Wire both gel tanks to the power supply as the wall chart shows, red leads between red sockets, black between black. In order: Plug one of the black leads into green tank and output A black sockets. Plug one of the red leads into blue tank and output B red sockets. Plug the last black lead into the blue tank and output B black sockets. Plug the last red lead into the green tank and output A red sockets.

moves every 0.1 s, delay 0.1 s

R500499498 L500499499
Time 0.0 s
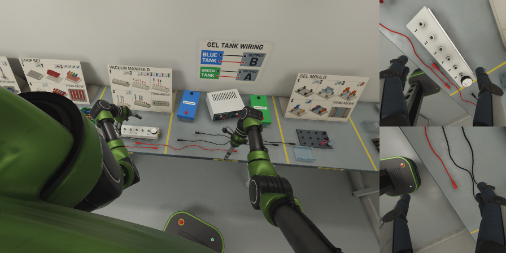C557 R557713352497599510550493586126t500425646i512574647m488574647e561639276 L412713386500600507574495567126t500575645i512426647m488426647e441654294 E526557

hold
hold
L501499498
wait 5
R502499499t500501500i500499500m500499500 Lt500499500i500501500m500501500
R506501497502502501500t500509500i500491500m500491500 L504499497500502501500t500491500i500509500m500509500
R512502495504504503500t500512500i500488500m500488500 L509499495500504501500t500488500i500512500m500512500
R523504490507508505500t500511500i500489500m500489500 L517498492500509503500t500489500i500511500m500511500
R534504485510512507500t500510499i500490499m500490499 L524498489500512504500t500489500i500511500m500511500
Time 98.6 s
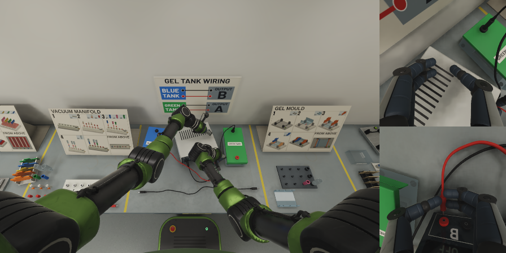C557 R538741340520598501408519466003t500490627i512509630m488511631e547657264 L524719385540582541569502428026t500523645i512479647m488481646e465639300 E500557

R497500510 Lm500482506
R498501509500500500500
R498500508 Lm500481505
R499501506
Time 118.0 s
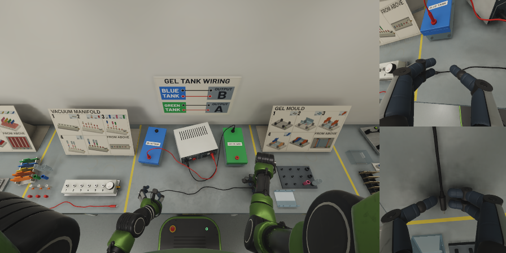C557 R587748306500600500502500600014t500484628i512515631m488515631e558659249 L454719296479568570592537492027t500523645i512479647m488478647e427636185 E500557

Rt500504501i500495500m500495500
Ri500495500m500495500
Rt500498501i500497500m500500499
Rt500501500i500498499m500498499
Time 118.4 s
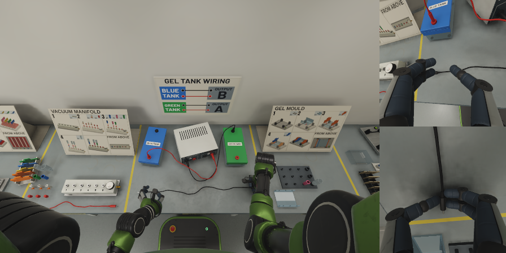C557 R587748306500600500502500600006t500487629i512510631m488511631e558659249 L454719296479568570592537492027t500523645i512479647m488478647e427636185 E500557

Rt500503499i500497498m500496498
hold
hold
hold
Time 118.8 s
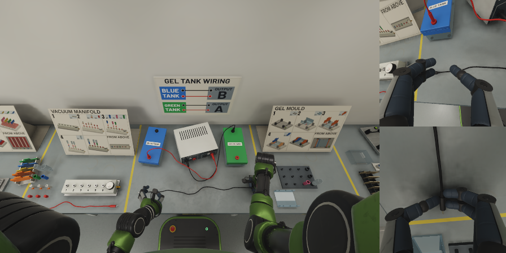C557 R587748306500600500502500600006t500487628i512509631m488511631e558659249 L454719296479568570592537492027t500523645i512479647m488478647e427636185 E500557

R500500501503500499500i500498499m500498499
R501496501506499499500t500498500i500503499m500502499
R501486500509499499500t500494501i500508500m500507500
R500476499510499499500t500493501i500509500m500508500
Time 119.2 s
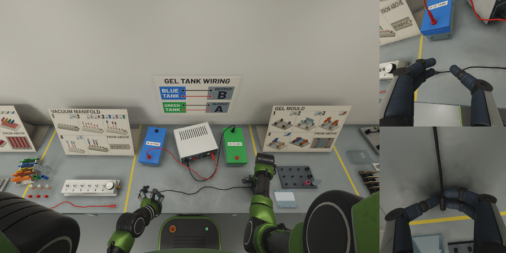C557 R587746306501600505502495600010t500485629i512512630m488513630e557660246 L454719295479568570592537492027t500523645i512479647m488478647e427636184 E500557

R500471498508500500500
R499473497505501500500
R499481498m500501500
hold
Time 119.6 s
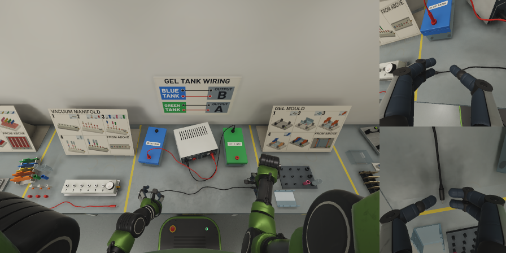C557 R587738306501599512502488599022t500480630i512519631m488519631e554659240 L454719296479568570592537492027t500523645i512479647m488478647e427636185 E500557

R500497500
hold
hold
hold
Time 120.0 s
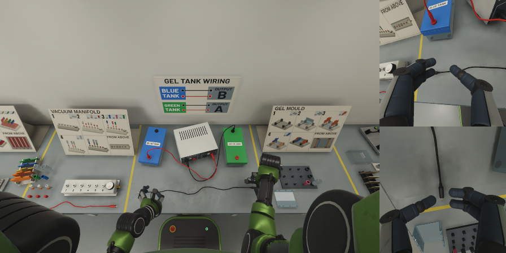C557 R587737306501599512502488599022t500480630i512519631m488519631e554659239 L454719295479568570592537492027t500523645i512479647m488478647e427636184 E500557

R500505500497501501500
R500511501494501501500
R501518502491501501500
R501523503490501501500
R501523502492501501500
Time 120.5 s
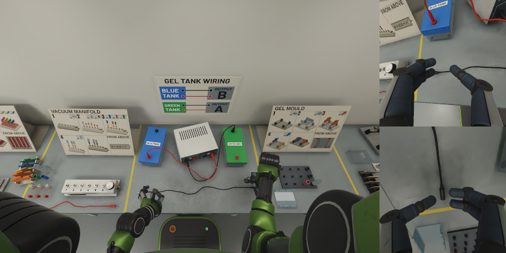C557 R587741306500600506503494600022t500480630i512519631m488519631e556660245 L454719296479568570592537492027t500523645i512479647m488478647e427636185 E500557

R501520501
R500514500
R500509499
hold
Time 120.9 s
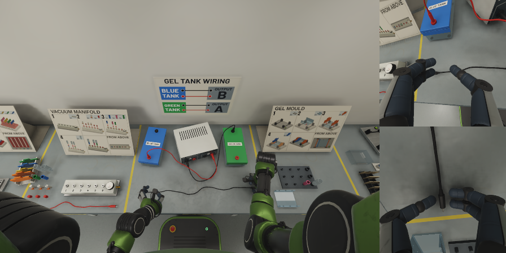C557 R587747306500600500504500600022t500480629i512519631m488519631e558659249 L454719295479568570592537492027t500523645i512479647m488478647e427636184 E500557

hold
hold
hold
R500502500t500504501i500495500m500495500
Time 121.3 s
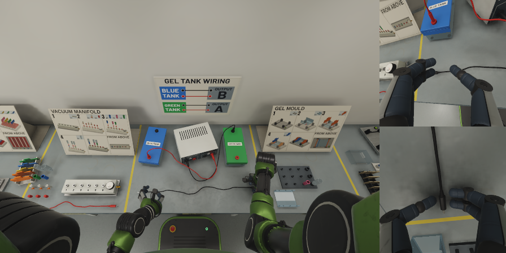C557 R587748306500600500504500600021t500481629i512519631m488519631e558659250 L454719296479568570592537492027t500523645i512479647m488478647e427636185 E500557

hold
R500503500i500495500m500495500
Rt500504501i500495500m500495500
Rt500504501i500495500m500495500
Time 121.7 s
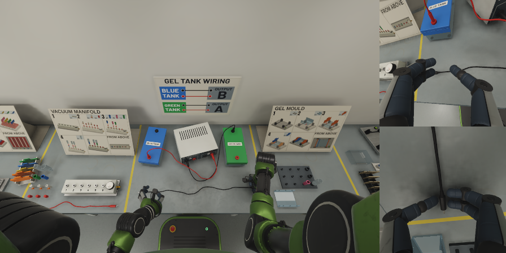C557 R587748306500600500504500600012t500485628i512514631m488514631e558659250 L454719296479568570592537492027t500523645i512479647m488478647e427636185 E500557

Ri500495500m500495500
Rt500498501i500495500m500500499
Rt500501500i500499499m500499499
Rt500502499i500499498m500498498
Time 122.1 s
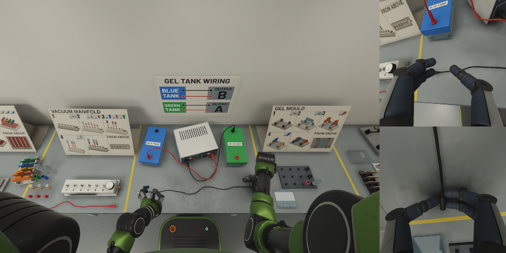C557 R587748306500600500504500600007t500487628i512510631m488512631e558659250 L454719296479568570592537492027t500523645i512479647m488478647e427636185 E500557

hold
Rm500497499
hold
hold
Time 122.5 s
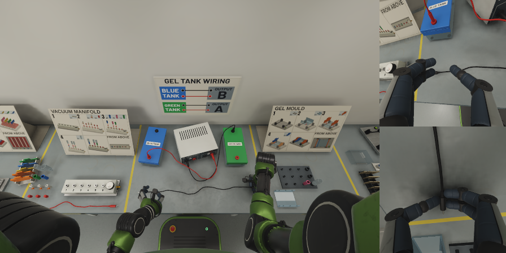C557 R587748306500600500504500600007t500487628i512510630m488511630e558659250 L454719296479568570592537492027t500523645i512479647m488478647e427636185 E500557

R500501500502499500500t500501500i500499500m500499500
R500499501504499499500t500501500i500499500m500501500
R501494501507498499500t500498500i500502500m500502500
R501488501509498498500t500497500i500503500m500503500
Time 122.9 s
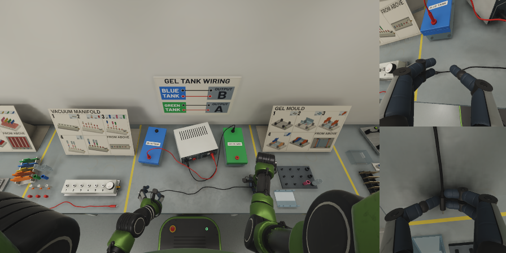C557 R587748306500600502503498600007t500487628i512511630m488512631e557659248 L454719295479568570592537492027t500523645i512479647m488478647e427636184 E500557

R500480499509499499500t500496500i500505500m500504500
R500475498508500500500t500496501i500507500m500505500
R499475497504501501500t500496501
R499479498t500497501m500503500
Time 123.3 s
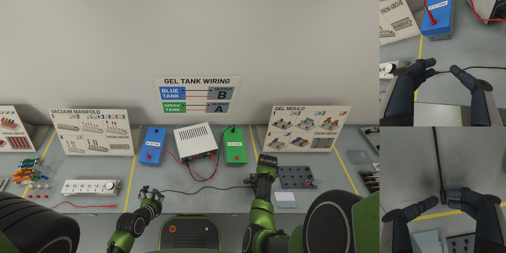C557 R587741307501599512502488599017t500483628i512516630m488517630e554659241 L454719295479568570592537492027t500523645i512479647m488478647e427636184 E500557

R499487499500501501500
hold
hold
hold
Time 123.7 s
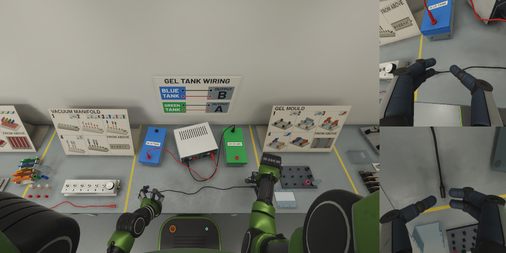C557 R587737306500599512503488599021t500481629i512519630m488519631e554659240 L454719295479568570592537492027t500523645i512479647m488478647e427636184 E500557

hold
R500504500497500500500
R500510502494499500500
R500518503491498500500
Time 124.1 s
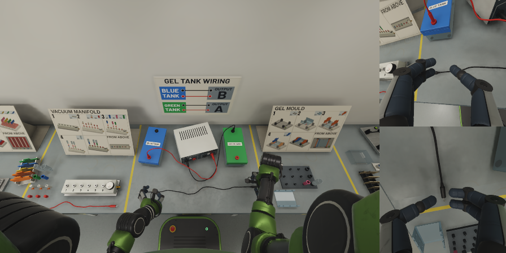C557 R587739307500600509503491600021t500481629i512519630m488519631e555659242 L454719296479568570592537492027t500523645i512479647m488478647e427636185 E500557

R500522504490498500500
R500523503492498500500
R500519502495499500500
R500514500
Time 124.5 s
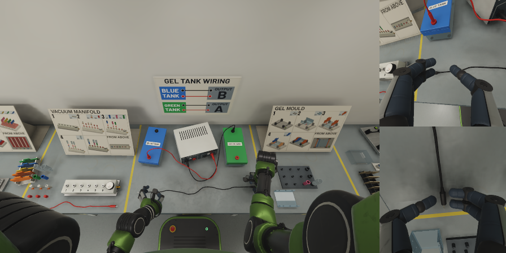C557 R587746307500600500501500600021t500480629i512519630m488519631e558659249 L454719295479568570592537492027t500523645i512479647m488478647e427636184 E500557

R500509500
hold
hold
Rt500499501
